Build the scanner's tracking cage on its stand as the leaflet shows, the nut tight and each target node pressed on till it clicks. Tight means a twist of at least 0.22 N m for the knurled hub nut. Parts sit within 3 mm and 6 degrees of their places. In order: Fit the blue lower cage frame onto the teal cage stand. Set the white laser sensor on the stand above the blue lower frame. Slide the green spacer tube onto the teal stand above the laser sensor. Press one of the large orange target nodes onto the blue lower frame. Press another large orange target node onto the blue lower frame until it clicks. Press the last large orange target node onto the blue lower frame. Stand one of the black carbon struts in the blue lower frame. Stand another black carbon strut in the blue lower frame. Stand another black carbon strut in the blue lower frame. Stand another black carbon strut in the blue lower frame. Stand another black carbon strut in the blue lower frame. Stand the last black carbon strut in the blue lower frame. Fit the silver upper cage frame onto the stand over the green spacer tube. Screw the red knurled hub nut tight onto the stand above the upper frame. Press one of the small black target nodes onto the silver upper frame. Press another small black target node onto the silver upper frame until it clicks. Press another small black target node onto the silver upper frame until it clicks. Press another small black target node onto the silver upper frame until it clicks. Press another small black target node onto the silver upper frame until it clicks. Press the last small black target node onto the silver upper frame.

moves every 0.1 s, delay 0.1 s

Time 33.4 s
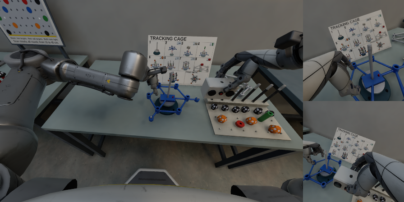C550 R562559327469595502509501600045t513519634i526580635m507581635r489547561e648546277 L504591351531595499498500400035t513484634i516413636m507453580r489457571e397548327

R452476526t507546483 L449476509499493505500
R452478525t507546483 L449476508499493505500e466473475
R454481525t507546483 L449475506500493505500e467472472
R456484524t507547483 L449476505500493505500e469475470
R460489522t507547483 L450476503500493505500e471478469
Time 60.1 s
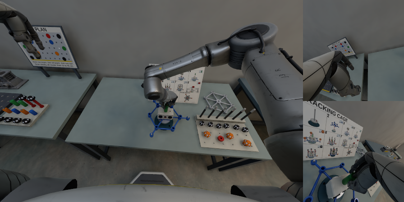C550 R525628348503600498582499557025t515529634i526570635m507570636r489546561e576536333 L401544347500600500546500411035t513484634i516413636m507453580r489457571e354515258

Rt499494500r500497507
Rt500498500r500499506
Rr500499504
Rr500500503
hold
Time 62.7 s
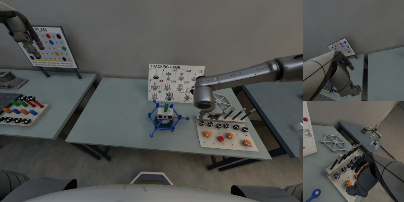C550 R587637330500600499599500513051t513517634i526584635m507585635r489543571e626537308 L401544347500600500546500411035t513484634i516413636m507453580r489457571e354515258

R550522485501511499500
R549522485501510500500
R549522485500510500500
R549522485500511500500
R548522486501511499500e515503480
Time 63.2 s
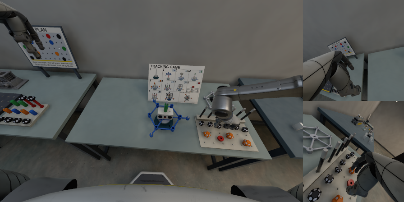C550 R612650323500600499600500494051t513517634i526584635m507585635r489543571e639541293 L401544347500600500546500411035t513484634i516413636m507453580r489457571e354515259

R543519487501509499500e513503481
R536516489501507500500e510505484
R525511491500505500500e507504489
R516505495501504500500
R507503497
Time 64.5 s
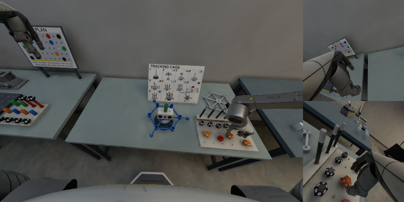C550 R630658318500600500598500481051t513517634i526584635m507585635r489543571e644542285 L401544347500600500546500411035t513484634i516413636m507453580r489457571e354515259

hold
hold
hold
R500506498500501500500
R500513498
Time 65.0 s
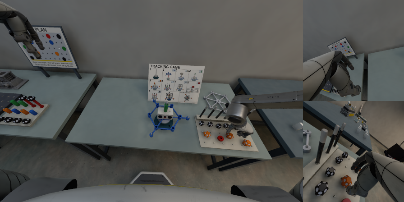C550 R630659318500600500598500481051t513517634i526584635m507585635r489543571e643543286 L401544347500600500546500411035t513484634i516413636m507453580r489457571e354515259

R500519499
R500520499
R500516499
R500510499
R500505499500500500500
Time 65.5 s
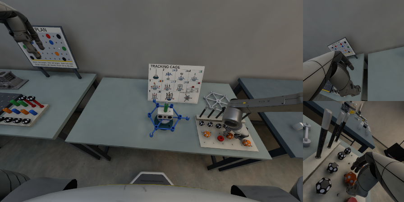C550 R630667318500600500598500480051t513517634i526584635m507585635r489543571e642549289 L401544347500600500546500411035t513484634i516413636m507453580r489457571e354515259

R500503498
hold
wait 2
Rt501504500i500497500m500496500
Rt501506500i500495500m500495500
Rm500495500
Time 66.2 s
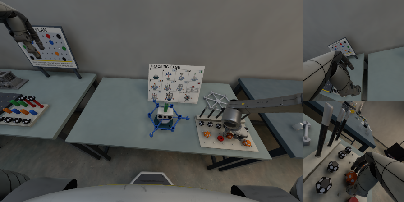C550 R630668318500600500598500480047t513519634i526583635m507582635r489543571e641550289 L401544347500600500546500411035t513484634i516413636m507453580r489457571e354515259

Rt501504500i500495500m500495500
Rt501503500i500495500m500495500
Rt501503500i500495500m500495500
Rt500499500i500495500m500495500
Rt500507499m500496499
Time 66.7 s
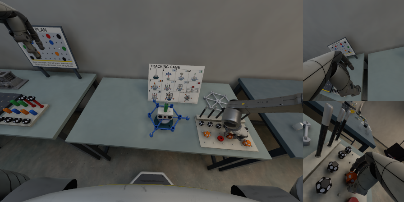C550 R630668318500600500598500480036t514524634i526576635m507576636r489543571e642550289 L401544347500600500546500411035t513484634i516413636m507453580r489457571e354515259

Rt502525493i498490497m500489495r500500498
Rt505542484i497483494m499483492r500500497
R500494499t505545481i497479493m499480491r500500497
R499486499t505544482i497477493m499478491r500500497
R496475501t505543482r500500497
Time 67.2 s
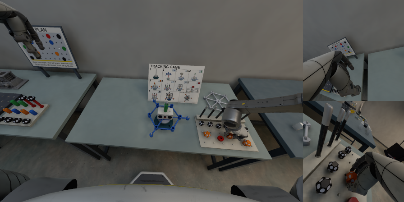C550 R630667318500600500598500480032t515527634i525574635m507574635r489544568e642548288 L401544347500600500546500411035t513484634i516413636m507453580r489457571e354515259

R491464502500499500500t505543481r500500497
R480458506500497500500t505544481r500500497e497476502
R468460509500496500500t505544481i498477492r500501497e492480510
R457467513499494500500t505543481r500501497
R451475515499493500500t505543481
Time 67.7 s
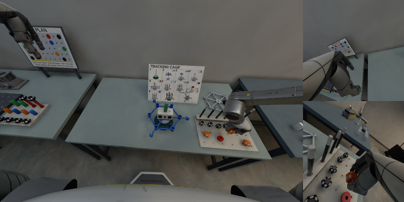C550 R620649321500600500599500484032t515526634i526574635m507574635r489544563e640538290 L401544347500600500546500411035t513484634i516413636m507453580r489457571e354515259

R448481517500493500500t505543481r500501498
R447487517500493500500t505543481
R446490517500493500500t504543481r500502499
R446491517500493500500t504543481
R447491519500492500500t504543481e462503536
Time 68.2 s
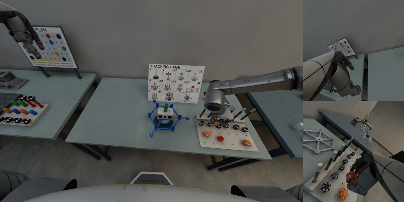C550 R593641330501600500600499497031t515526634i526574635m507574635r489546560e626540307 L401544347500600500546500411035t513484634i516413636m507453580r489457571e354515259

R447491521500492500500t504543481e460502534
R448492522500492501500t504543481e458502531
R449492523500493501500t504543481e460503527
R450492525500493501500t504543481
R451491526500492500500t504543481
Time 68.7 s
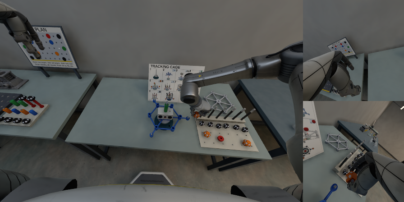C550 R566637342501600499599500511031t515526634i526574635m507574635r489547560e606541323 L401544347500600500546500411035t513484634i516413636m507453580r489457571e354515258

R453491527501492500500t504543481
R453491529501492501500t504543481
R454491531501492501500t504543481
R455491532501493501500t504543481
R457492533501493501500t504543481
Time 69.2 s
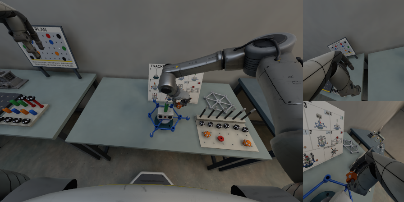C550 R541632358501600499597499524031t515526634i526574635m507574635r489547560e584541331 L401544347500600500546500411035t513484634i516413636m507453580r489457571e354515258

R458493533501492501500t504543481
R459496533501492500500t504543481
R460499532501493500500t504543481
R463506530501494501500t504543481
R467514527502494501500t504543481
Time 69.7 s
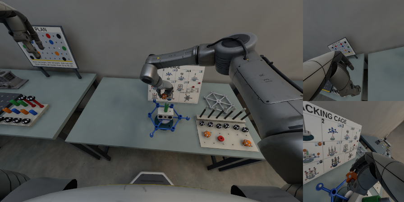C550 R518631375501600499593499536031t515526634i526574635m507574635r489547560e562544335 L401544347500600500546500411035t513484634i516413636m507453580r489457571e354515258

R474522522502495501500t504543481
R482529515502496501500t504543481
R491529509t504543481
R497523504t504543481
R501514501t504543481
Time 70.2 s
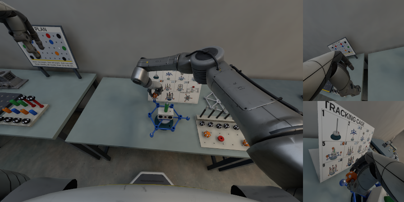C550 R507643384501600499591500542031t515526634i526574635m507574635r489547560e550555334 L401544347500600500546500411035t513484634i516413636m507453580r489457571e355515258

R502508499t504543481
Rt504543481
Rt504543481
Rt504543481
Rt504543481
Rt504543481
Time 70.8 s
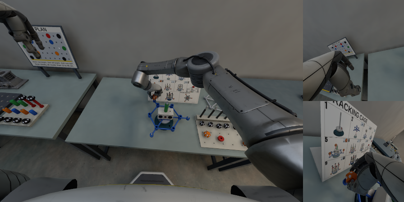C550 R507647384500600500591500542031t515526634i526574635m507574635r489547560e550556333 L401544347500600500546500411035t513484634i516413636m507453580r489457571e355515258

Rt504543481
Rt504543481
R502499498t503543481
Rt503543481
R502499499t503543481
Rt503543481
Rt503543481
Rt503543481
R501502498t503543481
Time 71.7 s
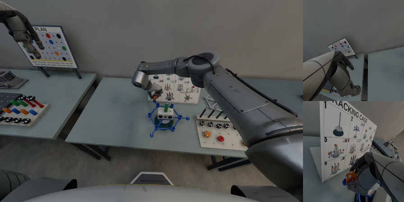C550 R508647384500600500591500542031t515526634i526574635m507574635r489547560e550556334 L401544347500600500546500411035t513484634i516413636m507453580r489457571e355515258

R502506498501500501500t503543481
R502509498t503543481
R502510498t503543481
R501509498t503543481
R501508499t503543481
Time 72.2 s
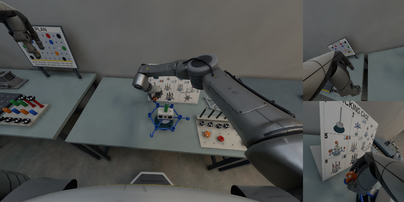C550 R508651384499600501591500542031t515526634i526574635m507574635r489547560e550559333 L401544347500600500546500411035t513484634i516413636m507453580r489457571e355515258

R501508499t503543481
R501509499t503543482
R501509498t503543482
R501509498t503543482
R501509498t503543482
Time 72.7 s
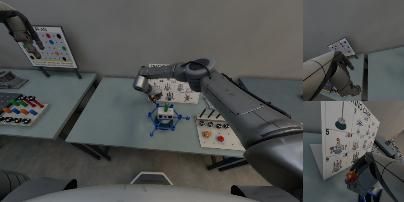C550 R508654385499600501591500542031t515527634i526574635m507574635r489547560e549562333 L401544347500600500546500411035t513484634i516413636m507453580r489457571e355515259

R501509498t503543481
Rt505543481
Rt505543481
Rt505543481
Rt505543481
Rt503534488i497483495m499483494
R501504497t501512498i499494499m500494499
R501499497t500499500i501500500m500500501
R501496497i501500500m500500499
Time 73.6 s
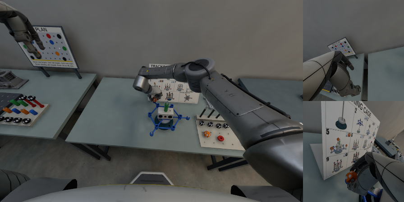C550 R508654385499600501591500542033t515526634i526575636m507575635r489547560e549561333 L401544347500600500546500411035t513484634i516413636m507453580r489457571e355515259

R501493497i500501500m500500499
R501493498t500500499m500501500
R501494499t500498499i499503499m500503500
Rt499494500i500506500m500507500r500499503
Rt499492501i500509500m500509500r500499506
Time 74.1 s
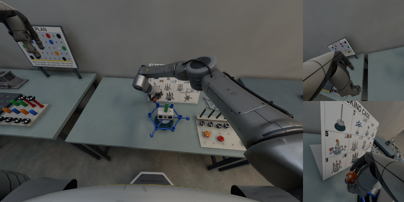C550 R508652384499600501591500542039t514523633i526578635m507578635r489547560e549559333 L401544347500600500546500411035t513484634i516413636m507453580r489457571e355515258

Rt499494501i500506500m500506500r500499506
Rt500498501m500502500r500499506
R502498498r500498505
R502490498t500501500
R503481498500501500500r500499502
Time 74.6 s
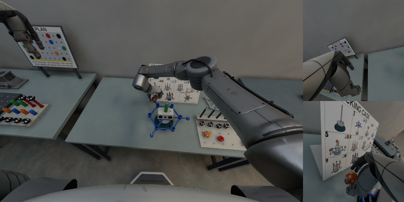C550 R508651384500600501591500542053t513516634i526585635m507585635r489544570e550558333 L401544347500600500546500411035t513484634i516413636m507453580r489457571e355515258

R509472494500504500500
R518467489500508500500
R530469484500513500500
R540477478499517500500
R548488474499520500500
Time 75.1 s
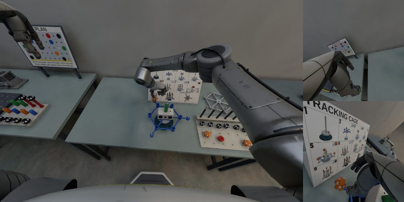C550 R517637379500600502596500529052t513517634i526585635m507585635r490543571e563548335 L401544347500600500546500411035t513484634i516413636m507453580r489457571e355515258

R551496473499522500500
R552502472499523500500
R552505472499522500500
R551508472498522499500
R551508472498522499500
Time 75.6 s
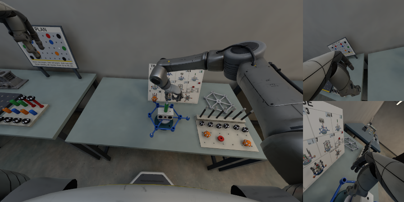C550 R542637366499600502600501492052t513517634i526585635m507585635r490543571e585548331 L401544347500600500546500411035t513484634i516413636m507453580r489457571e354515258

R552508471499522500500
R552508471499522500500
R552508472499523500500
R552508472499523500500
R552508472499522500500
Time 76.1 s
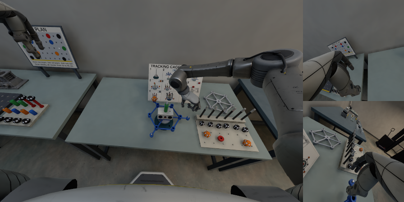C550 R568641352500600502589501454052t513517634i526585635m507585635r490543571e608551322 L401544347500600500546500411035t513484634i516413636m507453580r489457571e354515258

R551507472499522500500
R551507472499522500500
R551508472499522500500
R551508472499522500500
R550507472499522500500
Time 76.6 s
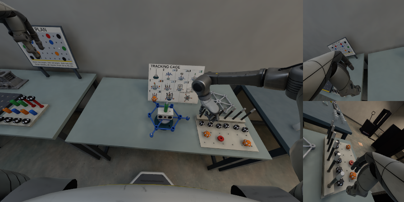C550 R594645338500600501564500423052t513517634i526585635m507585635r490543571e629552305 L401544347500600500546500411035t513484634i516413636m507453580r489457571e354515258

R550507472500521500500
R550507472500521500500
R549507473500521500500
R549507473499522500500
R549507473499521500500
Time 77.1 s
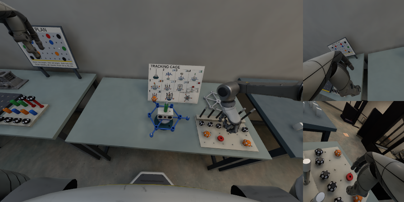C550 R619649324500600500530500405052t513517634i526585635m507585635r490543571e643551287 L401544347500600500546500411035t513484634i516413636m507453580r489457571e354515259

R548507474500520500500
R545507475500519500500
R542508476500519500500
R538509478500516499500
R532509482500513499500
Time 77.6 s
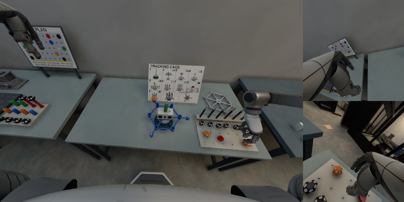C550 R643654311500600499495499400052t513517634i526585635m507585635r490543571e650551273 L401544347500600500546500411035t513484634i516413636m507453580r489457571e354515259

R521508487500509500500e502502496
R512507492501506500500e501503499
R505505497
hold
R500500499500500500500
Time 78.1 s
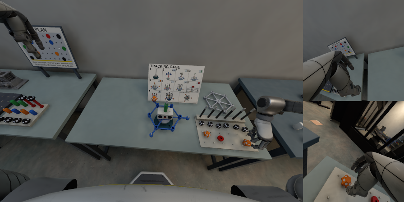C550 R651657307500600500482500402052t513517634i526585635m507585635r490543571e650551271 L401543347500600500546500411035t513484634i516413636m507453580r489457571e354515259

hold
hold
hold
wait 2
R497499500
hold
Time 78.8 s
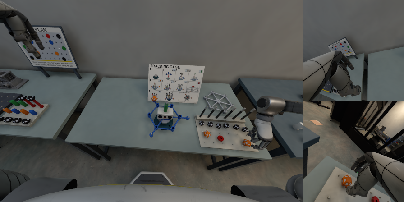C550 R651658307500600499482499402052t513517634i526585635m507585635r490543571e650552271 L401543347500600500546500411035t513484634i516413636m507453580r489457571e354515259

hold
hold
R499505498
R499512498
R499518498
R499520498
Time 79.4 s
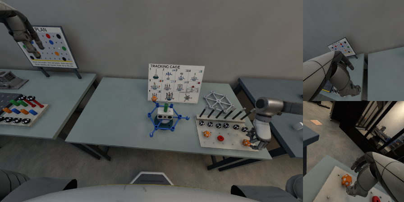C550 R651661307500600499482499402052t513517634i526585635m507585635r490543571e650555273 L401543347500600500546500411035t513484634i516413636m507453580r489457571e354515259

R499516498
R499510499
R500505499
R499502499
hold
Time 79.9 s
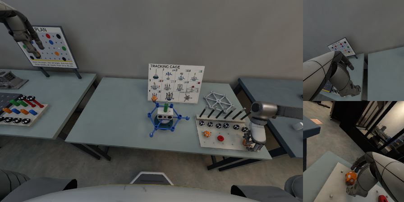C550 R651668306500600499482499402052t513517634i526585635m507585635r490543571e649559274 L401543347500600500546500411035t513484634i516413636m507453580r489457571e354515259

hold
hold
Rt501503500i500497500m500497500
Rt501505500i500495500m500495500
Rm500495500
Rt501504500i500495500m500495500
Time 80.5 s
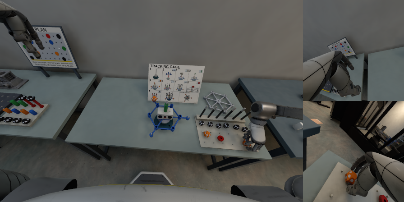C550 R650668306500600499482499402045t514520634i526581635m507581635r490543571e649559274 L401543347500600500546500411035t513484634i516413636m507453580r489457571e354515259

Rt501504500i500495500m500495500
Ri500495500m500495500
Rt501504500i500495500m500495500
Rt500499500i500495500m499500500
Rt501509498i499497499m500496498
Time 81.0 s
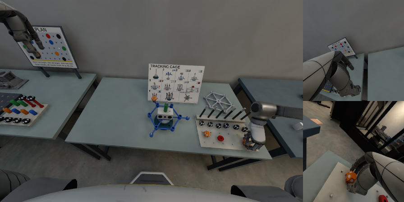C550 R650668306500600499482499402036t514523634i526575636m507575636r490543571e649559274 L401543347500600500546500411035t513484634i516413636m507453580r489457571e354515259

Rt502527493i498489497m499488496r500500497
Rt505542484i497482494m499481492
Rt505544482i497479493m499479492r500500497
R499495499t505544481i497477492m500478491r500500497
R498487499501501500500t505543481r500500497
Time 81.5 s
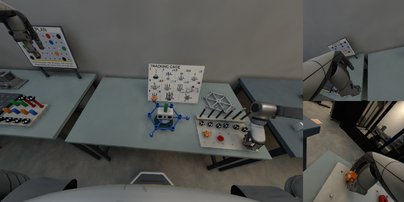C550 R650668306500600499482499402032t515527634i525575635m506574635r490543568e649558274 L401543347500600500546500411035t513484634i516413636m507453580r489457571e354515259

R491480500501502500500t505543481r500500497
R479476500500504500500t505543481r500501497
R464477501500506500500t505543481m498477490r500501497
R452481502500509500500t505543481r500501497
R445485503500510500500t505543481
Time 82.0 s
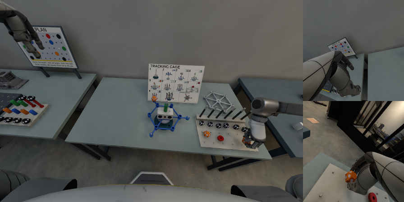C550 R640658307500600501476501403032t515527634i525575635m507575635r490544563e650552271 L401543347500600500546500411035t513484634i516413636m507453580r489457571e354515259

R442489503499511500500t504543481r500501498e496498510
R441491503499511501500t504543481
R441493503500511501500t504543481r499502499
R441493502500511501500t504543481
R441493503500511501500t504543481i498477492
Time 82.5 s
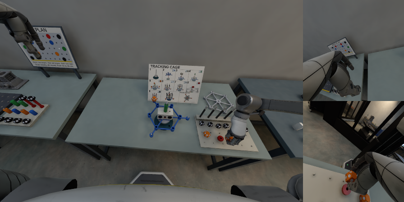C550 R610654309501600500458501409032t515527634i525575635m507574635r489546560e648552276 L401544347500600500546500411035t513484634i516413636m507453580r489457571e354515259

R441494503500511501500t504543481
R441494503500511502500t504543481e489508521
R441494503500511502500t504543481
R441494503500510501500t504543481
R441493502500510501500t504543481
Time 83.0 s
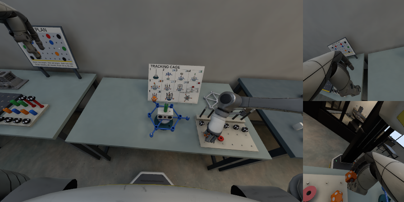C550 R580651311501600499441500419032t515527634i525575635m507574635r489547560e643556287 L401544347500600500546500411035t513484634i516413636m507453580r489457571e354515259

R440493502500511501500t504543481
R441494503501511501500t504543481
R441494503501511501500t503543481
R441494503500511501500t503543481
R441493503500511501500t503543481
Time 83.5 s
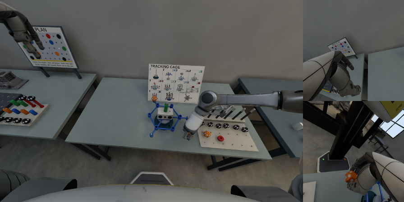C550 R550648313501600499427500432032t515527634i525575635m507574635r489547560e632562301 L401544347500600500546500411035t513484634i516413636m507453580r489457571e354515259

R442493503501511502500t503543481
R442494502501511502500t503543481e466505530
R444495502500510501500t503543481
R446495502500510501500t503543481
R449497502501509501500t503543482
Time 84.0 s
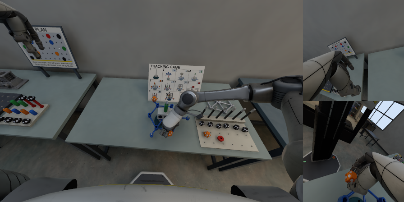C550 R521645314501600499416500446032t515527634i525575635m507574635r489547560e615564316 L401544347500600500546500411035t513484634i516413636m507453580r489457571e354515259

R454499502501508501500t503543482
R463501501501507501500t503543481
R475503501501505501500t503543481m499478491
R487504500501503501500t503543481i498477493
R495503500t503543482
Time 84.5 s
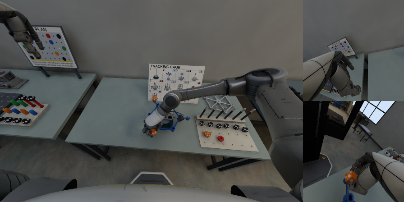C550 R502646316501600499410500456032t515527634i525574635m507574635r489547560e602565323 L401544347500600500546500411035t513484634i516413636m507453580r489457571e354515258

R499502499t502543482
Rt502543481
Rt502543481
Rt502543481
Rt502543481
Rt502543481
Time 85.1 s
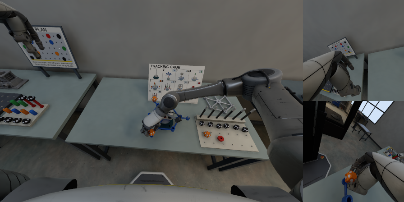C550 R501647316500600500410500457031t515527634i526574635m507574635r489547560e601566323 L401544347500600500546500411035t513484634i516413636m507453580r489457571e354515258

Rt502543481
R502499498t502543481
R503499498t502543481
Rt502543481
Rt502543481
Rt502543481
R500500499t502543481
R500503500499501500500t502543481
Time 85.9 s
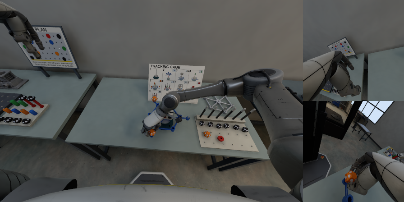C550 R502647316500600500410500457031t515527634i526574635m507574635r489547560e602566323 L401544347500600500546500411035t513484634i516413636m507453580r489457571e354515258

R500506500499502500500t502543481
R500509499499502501500t502543481
R501510499t502543481
R501510499t502543481
R501509499t502543481
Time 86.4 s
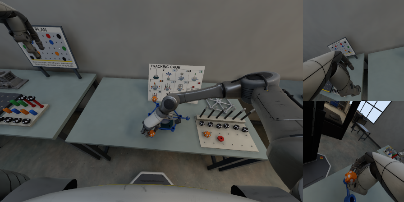C550 R501651316499600498409499459031t515527634i526574635m507575635r489547560e602570322 L401544347500600500546500411035t513484634i516413636m507453580r489457571e354515258

R501509499t502543481
R501510499t502543481
R501510499t502543481
R501511499t502543481
R501511499t505543481
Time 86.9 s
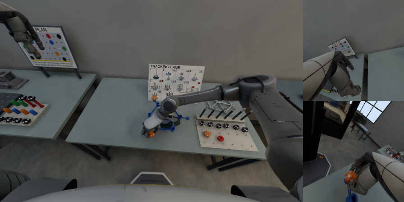C550 R501654316499600498409498459031t515527634i527574635m506575635r489547560e601572322 L401544347500600500546500411035t513484634i516413636m507453580r489457571e354515259

Rt505543481
Rt505543481i496477492
Rt505543481
Rt505543481
Rt505543481
